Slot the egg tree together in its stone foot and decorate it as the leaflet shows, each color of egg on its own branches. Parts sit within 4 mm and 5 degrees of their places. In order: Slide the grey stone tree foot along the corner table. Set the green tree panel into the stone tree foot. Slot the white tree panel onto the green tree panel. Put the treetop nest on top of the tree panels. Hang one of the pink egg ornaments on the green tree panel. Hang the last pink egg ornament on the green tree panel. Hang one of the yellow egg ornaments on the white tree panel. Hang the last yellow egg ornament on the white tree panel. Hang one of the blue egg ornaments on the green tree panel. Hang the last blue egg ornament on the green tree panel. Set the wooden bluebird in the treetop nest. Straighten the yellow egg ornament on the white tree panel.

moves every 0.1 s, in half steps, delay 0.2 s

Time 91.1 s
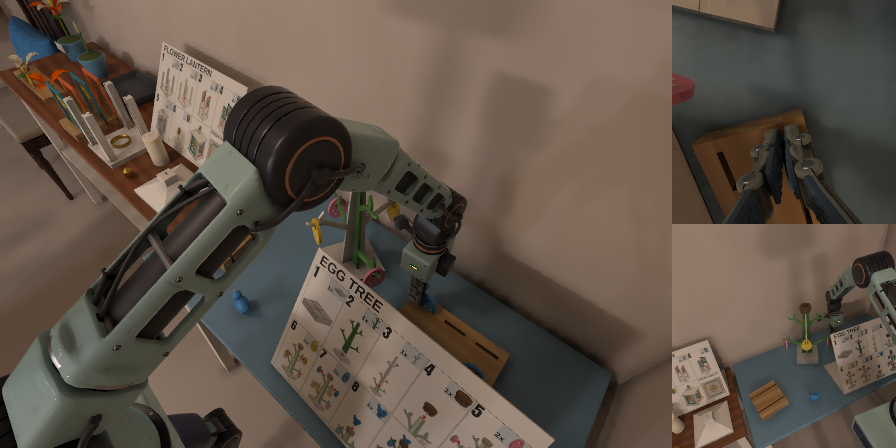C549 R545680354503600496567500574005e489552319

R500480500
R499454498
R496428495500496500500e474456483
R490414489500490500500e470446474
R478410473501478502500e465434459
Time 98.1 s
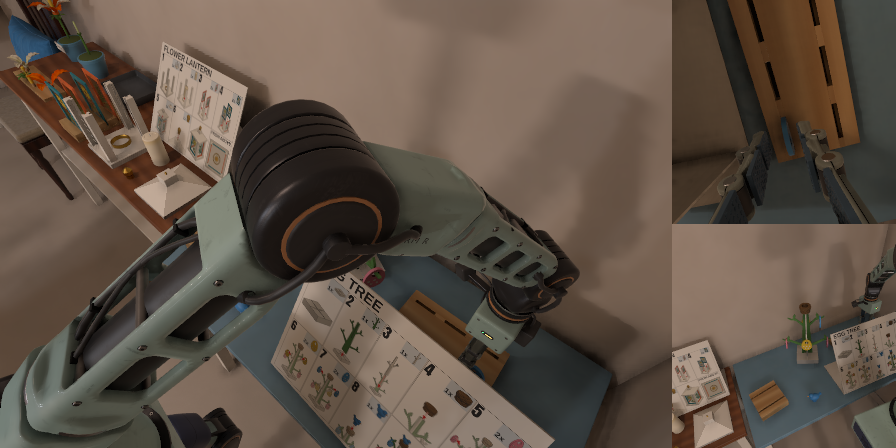C549 R562664316500600501567500574030e496541294

R498512501496500497500e495504518
R496526502493500494500
R495540504
R499548503496500497500
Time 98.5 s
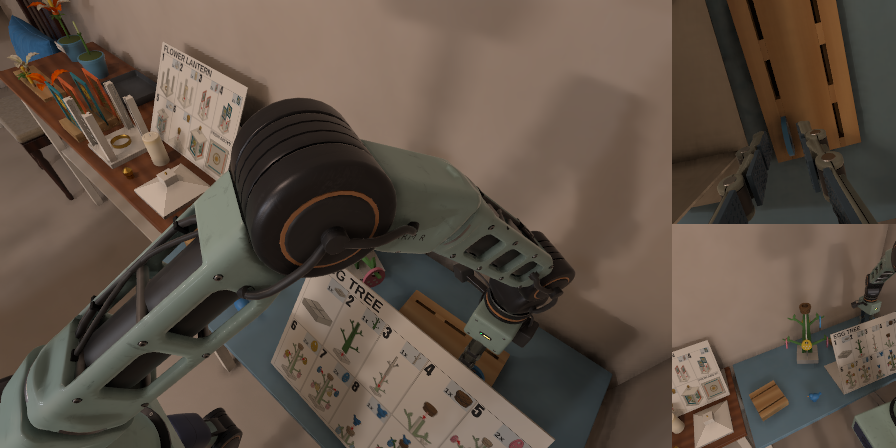C549 R562666316501600499567500574030e495541295

R502550499
R501542502499500498494
R500532500
R498524501
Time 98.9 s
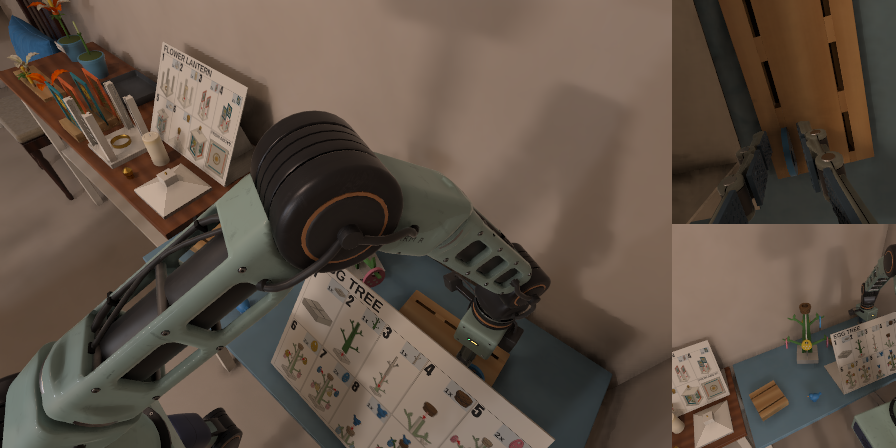C549 R562677316503600497567501574030e498547300

hold
R500502500
hold
R500500500500498500476
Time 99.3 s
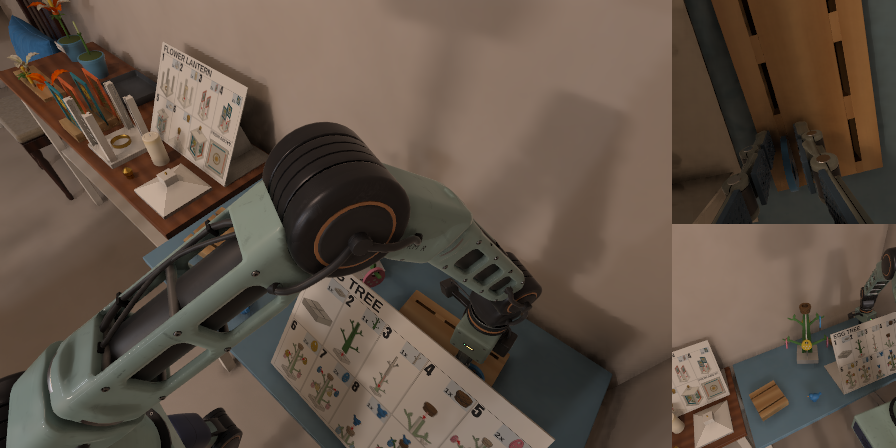C549 R562680316503600497567501574024e499549300

hold
R500500500500500500500
hold
hold
